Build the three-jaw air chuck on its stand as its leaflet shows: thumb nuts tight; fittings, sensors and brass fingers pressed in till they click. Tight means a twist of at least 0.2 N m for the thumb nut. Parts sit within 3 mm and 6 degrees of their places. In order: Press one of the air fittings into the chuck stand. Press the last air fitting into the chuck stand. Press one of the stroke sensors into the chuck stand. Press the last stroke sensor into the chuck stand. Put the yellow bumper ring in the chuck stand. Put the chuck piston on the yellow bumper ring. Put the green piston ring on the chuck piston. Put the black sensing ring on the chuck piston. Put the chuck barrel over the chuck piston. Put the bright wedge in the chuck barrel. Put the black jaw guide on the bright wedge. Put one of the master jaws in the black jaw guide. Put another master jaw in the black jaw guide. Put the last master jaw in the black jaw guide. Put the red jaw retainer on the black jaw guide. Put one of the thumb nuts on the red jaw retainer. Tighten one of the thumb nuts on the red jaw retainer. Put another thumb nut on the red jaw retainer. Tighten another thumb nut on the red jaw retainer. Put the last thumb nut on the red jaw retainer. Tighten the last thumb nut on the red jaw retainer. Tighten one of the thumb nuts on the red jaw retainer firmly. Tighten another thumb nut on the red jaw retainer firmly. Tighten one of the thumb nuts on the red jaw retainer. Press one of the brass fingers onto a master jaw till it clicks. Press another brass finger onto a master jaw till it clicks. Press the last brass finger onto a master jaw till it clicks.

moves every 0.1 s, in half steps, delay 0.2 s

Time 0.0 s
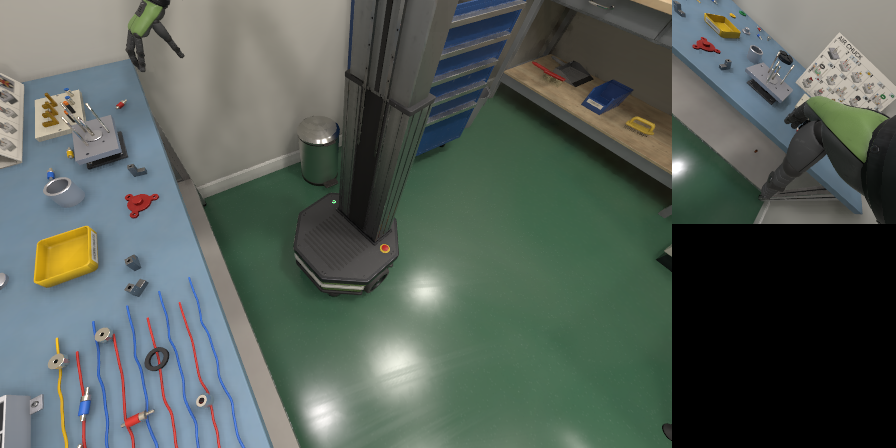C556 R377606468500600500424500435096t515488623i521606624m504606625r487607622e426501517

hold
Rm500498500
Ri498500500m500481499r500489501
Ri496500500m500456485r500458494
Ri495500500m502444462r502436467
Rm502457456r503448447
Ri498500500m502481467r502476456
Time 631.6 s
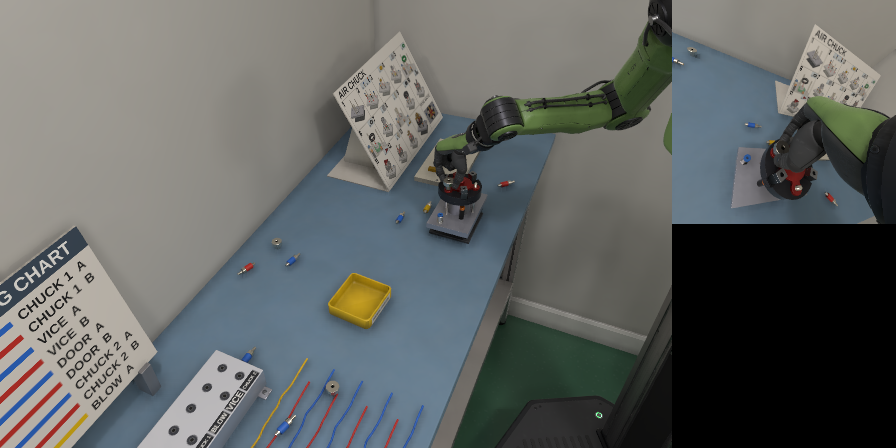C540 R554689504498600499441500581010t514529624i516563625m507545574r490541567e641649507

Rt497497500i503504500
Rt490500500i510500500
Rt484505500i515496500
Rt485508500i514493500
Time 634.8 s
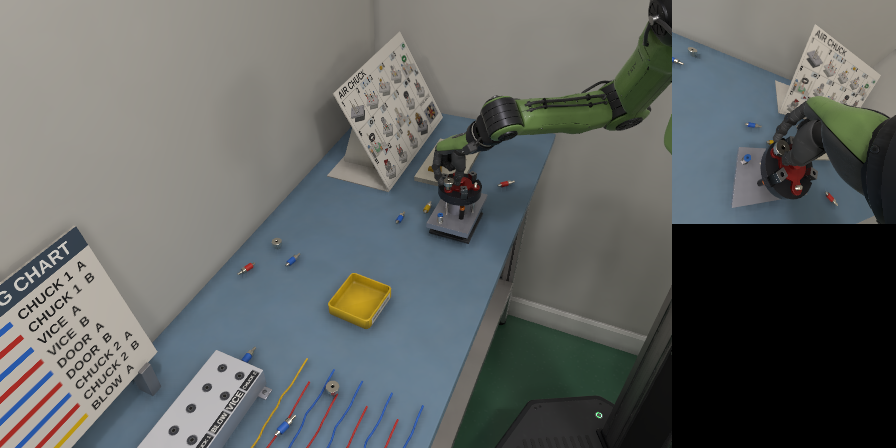C540 R554689504498600498441500581002t501535624i527558625m507545574r490541567e641649507

Rt512507498i494495498
Rt512509497i494494498
Rt510510497i495493498
Rt508510497
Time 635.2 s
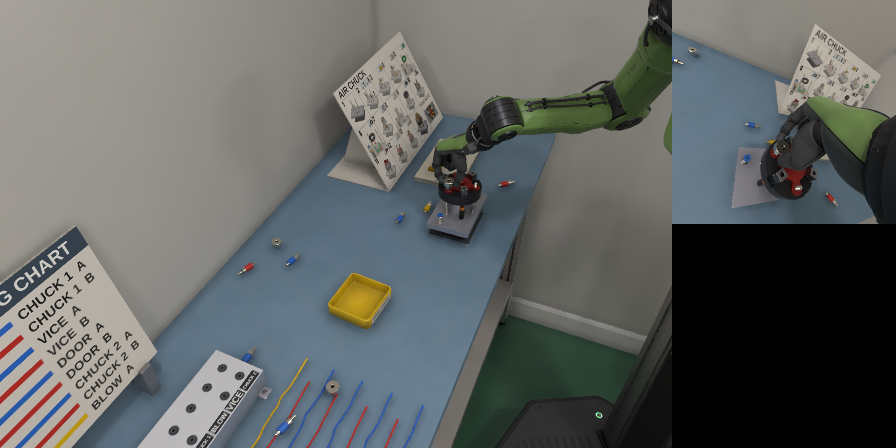C540 R554690504498600498441500581008t508530625i521562625m507545574r490541567e641649507

Rt504499500i498503500
Rt503496499i499506500
Rt501496499i499506500
Rt496498500i504504500
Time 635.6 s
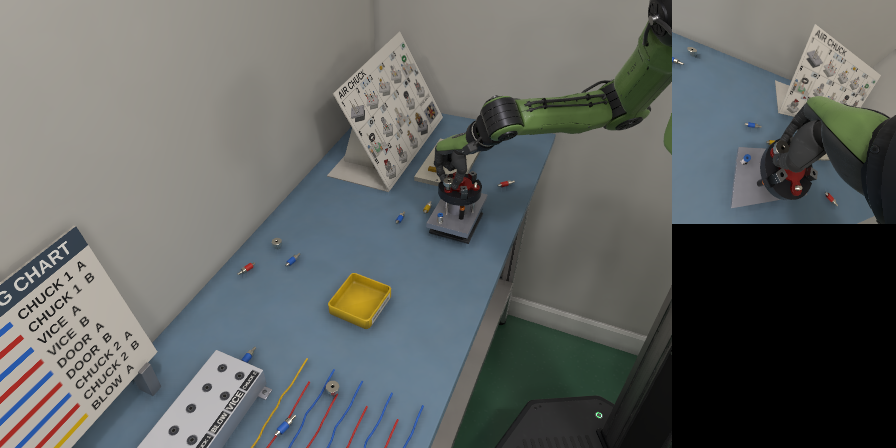C540 R554689504498600498441500581011t515529625i515564625m507545574r490541567e641649507

Rt488501500i511499500
Rt484506500i515495500
Rt486508500i513493500
Rt494509500i505492500
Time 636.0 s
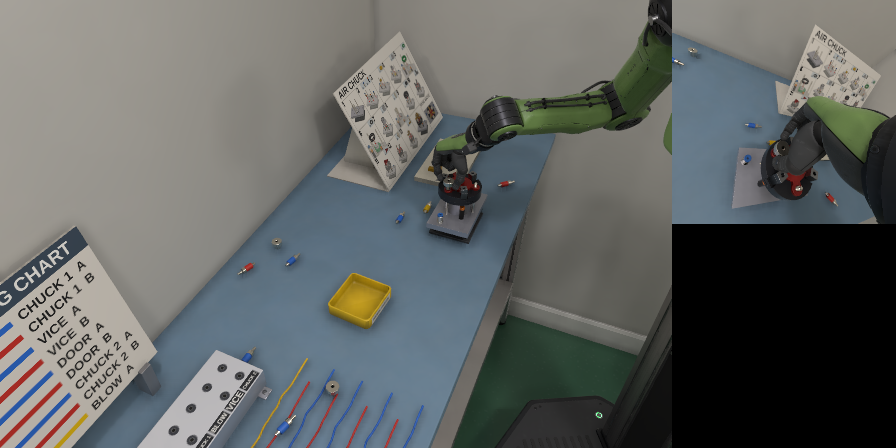C540 R554689504498600498441500581017t512525624i519569625m507545574r490541567e641649507

Rt503510500i498490499
Rt508511499i494489498
Rt510507500
Ri496495498
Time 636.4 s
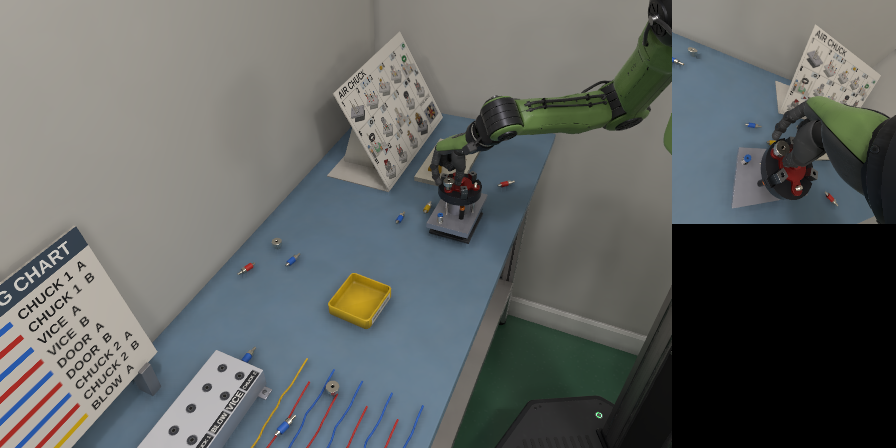C540 R554689504498600498441500581003t499534624i530560625m507545574r490541567e641649507

Rt510505499i496496498
Rt510506498i495496497
Rt511506498i494496498
Rt511507498i493495498
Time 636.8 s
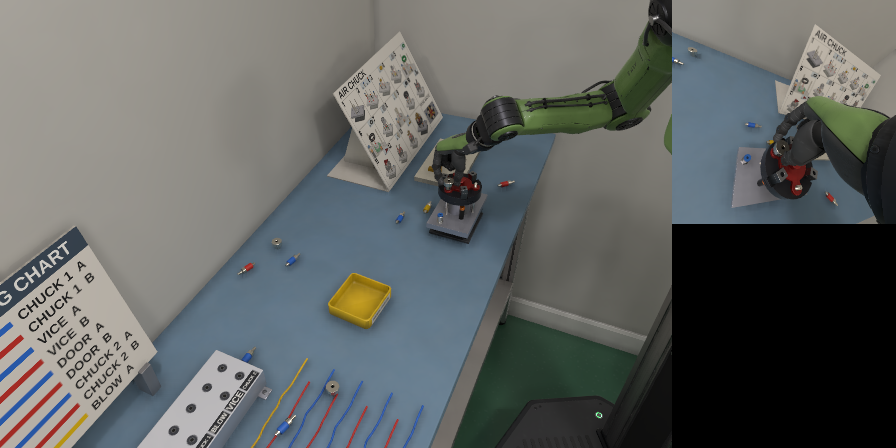C540 R554689504498600498441500581003t502534625i527558625m507545574r490541567e641649507

Rt512508498i494495498
Rt511509497i494493497
Rt510510497
Rt505500499i497502500
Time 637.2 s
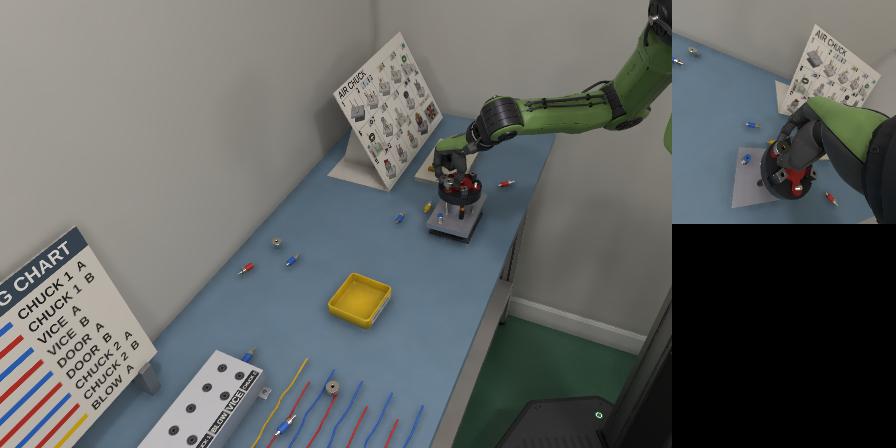C540 R554689504498600498441500581009t509530625i520563625m507545574r490541567e641649507

Rt503497499i499505500
Rt502496499i499506500
Rt498497500i502505500
Rt491499500i508501500
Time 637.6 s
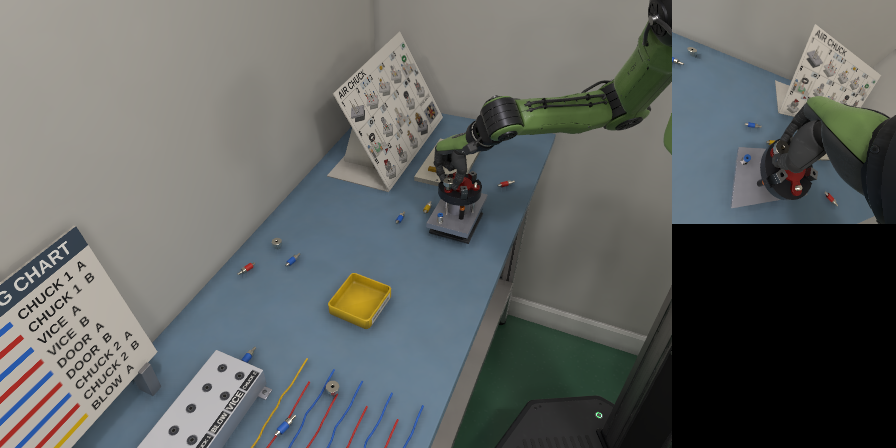C540 R554689504498600498441500581012t516528624i515565625m507545574r490541567e641649507

Rt485504500i514496500
Rt484508500i515493500
Rt491509500i509492500
Rt499510500i500491499
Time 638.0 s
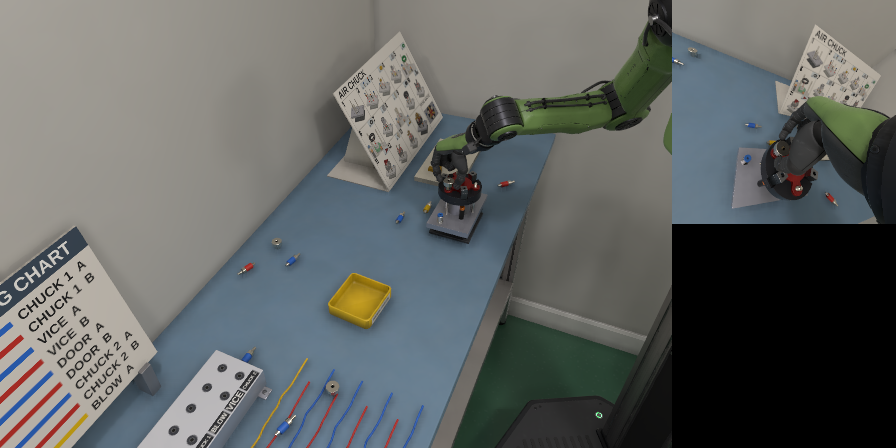C540 R554689504498600498441500581014t505527624i526567625m507545574r490541567e641649507

Rt507511499i495490498
Rt509510499i494490497
Rt509506500i496495499
Rt509505499i496496498
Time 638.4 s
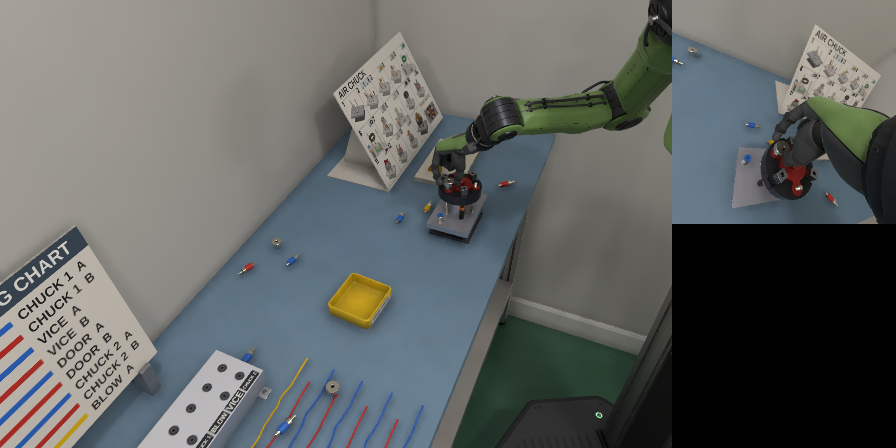C540 R554689504498600498441500581002t500535624i529558624m507545574r490541567e641649507

Rt510505499i495496498
Rt511506498i494496497
Rt512506498i494496498
Rt512507498i494495498
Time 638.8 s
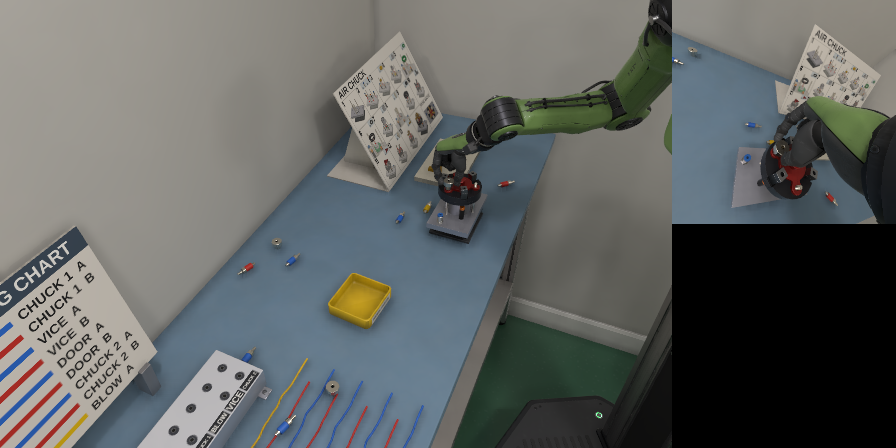C540 R554689504498600498441500581004t503534624i526559625m507545574r490541567e641649507

Rt511509497i494494498
Rt510510497
hold
Rt504499499i498504500
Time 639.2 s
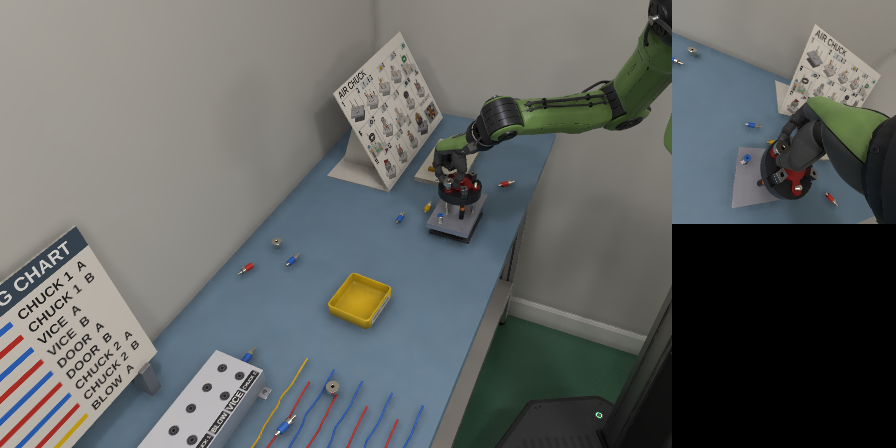C540 R554689504498600498441500581009t511530625i519563625m507545574r490541567e641649507

R498500499t503496500i499506501
Rt500496500i499506500
Rt494498500i505503500
Rt487502500i512498500
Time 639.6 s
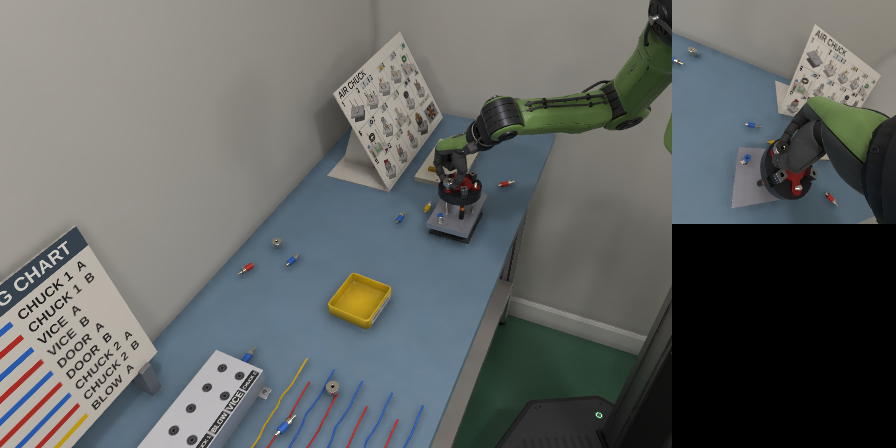C540 R554689504498600498441500581013t516527624i515566625m507545574r490541567e641649507

Rt484506500i515494500
Rt488508500i512492500
Rt496509499i504492499
Rt504510499i497491498
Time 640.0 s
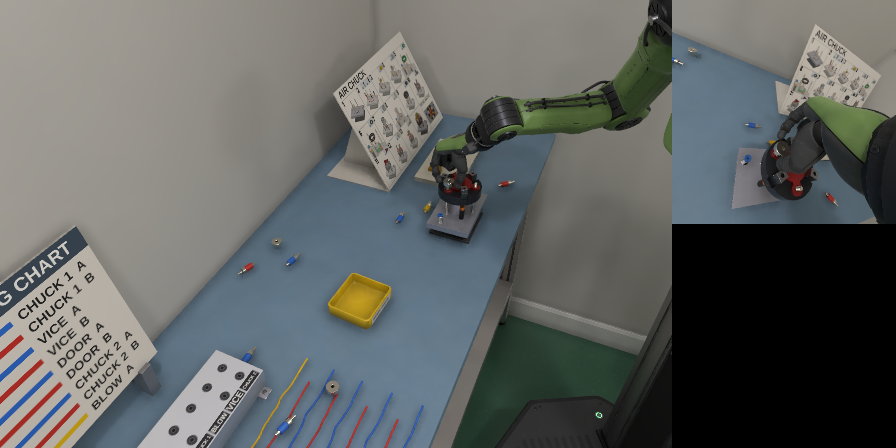C540 R554690504498600498441500581014t505527624i526567625m507545574r490541567e641649507

Rt508511499i494490498
Rt509507500i495493499
Rt509506500i496495499
Rt510506499i496496498
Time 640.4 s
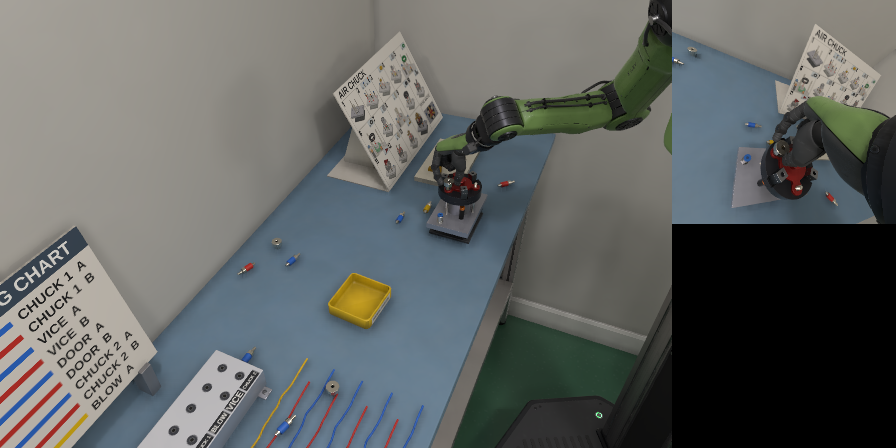C540 R554690504498600498441500581001t501535624i528558624m507545574r490541567e641649507

Rt511506498i495496497
Rt511506498i494496497
Rt511507498i493496498
Rt511508497i493495498
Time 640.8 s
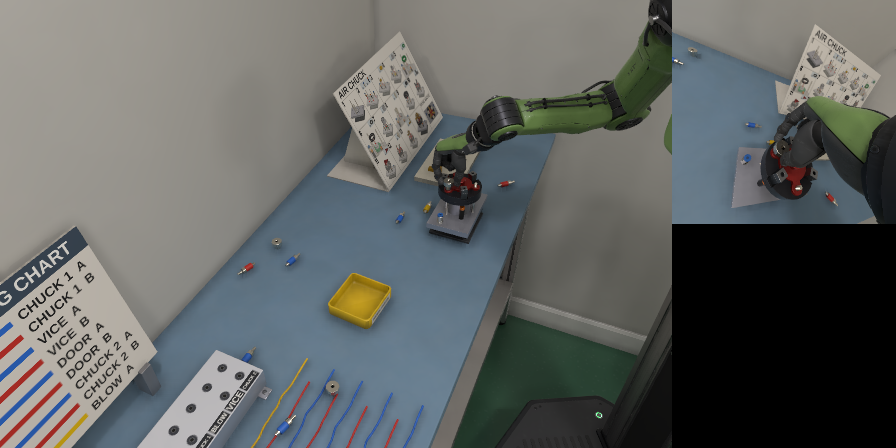C540 R554689504498600498441500581004t504533624i526559625m507545574r490541567e641649507

Rt511510497
R500500500500500500500i497493498
Rt505500500i498503501
Rt503497499i498506500
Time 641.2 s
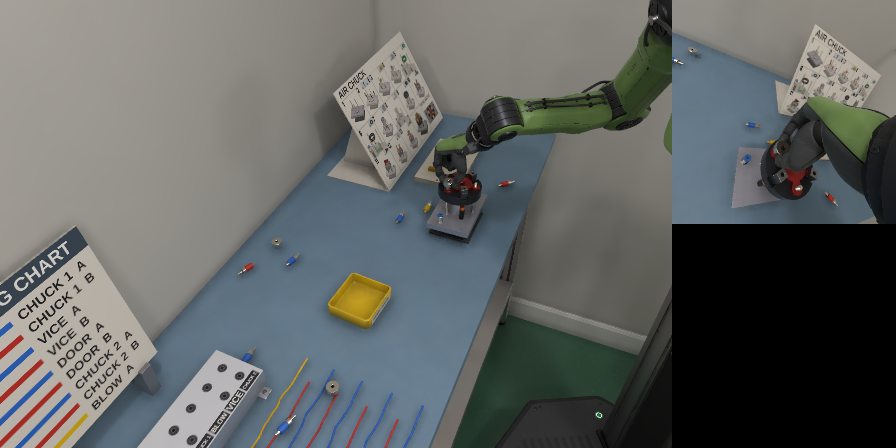C540 R554690504498600498441500581010t513529624i517563625m507545574r490541567e641649507

R498500499t502496500i499506500
Rt497497500i503504500
Rt489500500i509500500
Rt484505500i515495500
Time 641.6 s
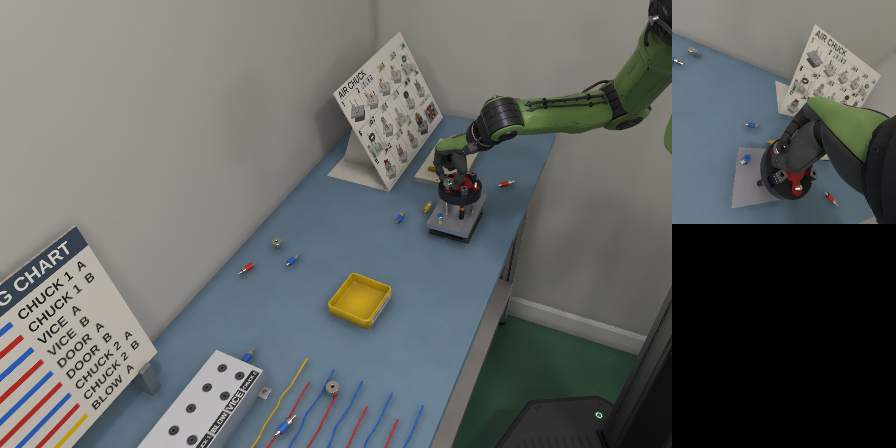C540 R554689504498600499441500581015t517527624i515568625m507545574r490541567e641649507

Rt485508500i514493500
Rt492509500i507492500
Rt501510499i499491498
Rt507511499i494489498
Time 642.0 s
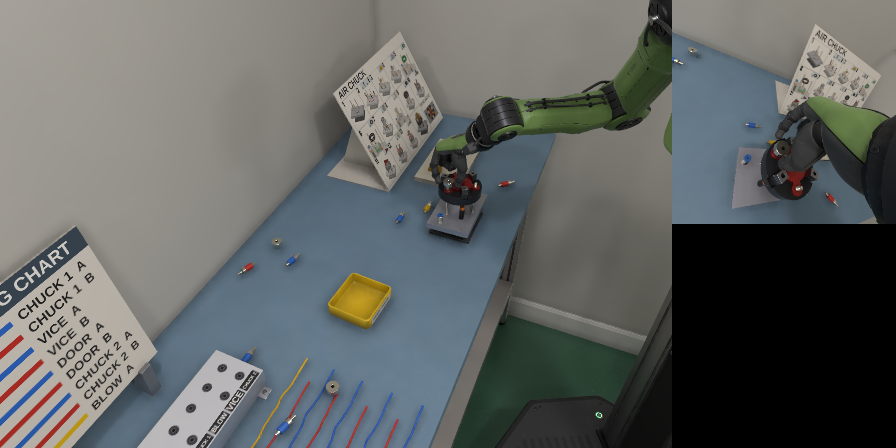C540 R554690504498600498441500581011t502529625i529565625m507545574r490541567e641649507

Rt510507500
Rt509506500i496495499
Rt510505499i496496498
Rt510506498i495496497
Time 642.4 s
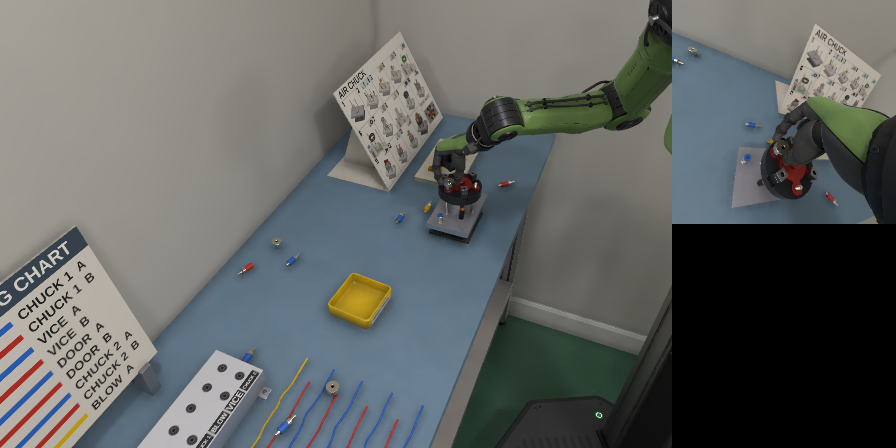C540 R554690504498600498441500581001t501535625i528558625m507545574r490541567e641649507

Rt511506498i494496497
Rt511507498i493495498
Rt512508498i494495498
Rt511509497i494494498
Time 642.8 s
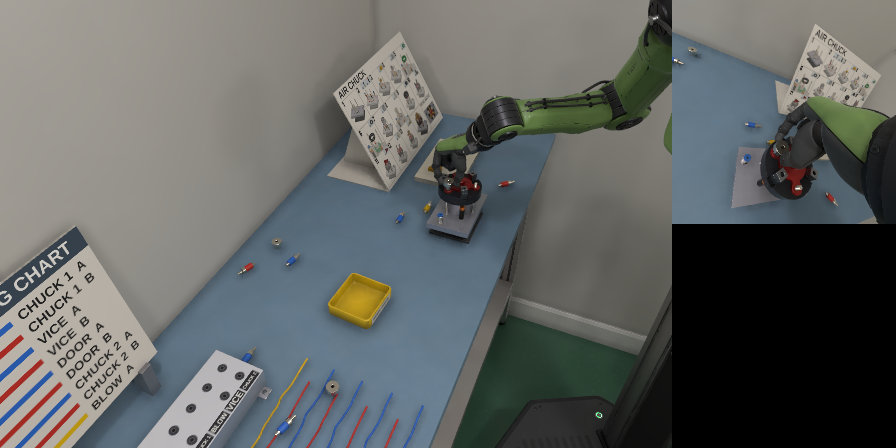C540 R554690504498600498441500581006t505532624i524561625m507545574r490541567e641649507

Rt510510497
Rt505500499i497502500
Rt504498499i499504500
Rt502496499i499506500
